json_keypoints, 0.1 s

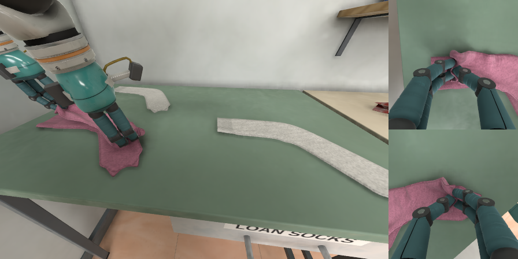R 392 190 185, 21 -8 -97, -74 -66 -10, 0, tips 0 -6 147, 12 6 147, -12 7 148. L 502 481 188, 21 -9 -97, 7 -99 10, 0, tips 0 7 146, 12 -5 148, -12 -4 147. Base. Head 9 36. Camera 195 13 359, 80 12 -58, 15 -99 0
{"right": {"points": [367.3, 199.9, 302.3, 399.8, 196.5, 186.4, 385.0, 183.2, 184.4], "thumb": [0.0, -5.5, 146.6], "index": [11.5, 6.1, 147.2], "middle": [-11.5, 6.6, 147.9]}, "left": {"points": [476.2, 491.4, 304.8, 502.3, 471.1, 189.0, 500.9, 491.0, 186.9], "thumb": [0.0, 7.1, 146.2], "index": [11.5, -4.8, 147.7], "middle": [-11.5, -3.7, 146.9]}, "base": [0.0, 0.0, 0.000], "head": [0.149, 0.621]}

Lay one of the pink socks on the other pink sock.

{"right": {"points": [366.5, 200.3, 292.1, 386.2, 202.3, 173.3, 371.3, 189.1, 172.3], "thumb": [0.0, 26.0, 125.1], "index": [11.5, -17.1, 134.4], "middle": [-11.5, -19.5, 133.1]}, "left": {"points": [476.2, 490.8, 294.8, 489.2, 475.9, 176.0, 487.6, 495.8, 175.0], "thumb": [0.0, -22.4, 127.4], "index": [11.5, 21.4, 132.9], "middle": [-11.5, 20.4, 133.4]}, "base": [0.2, -0.2, 0.000]}
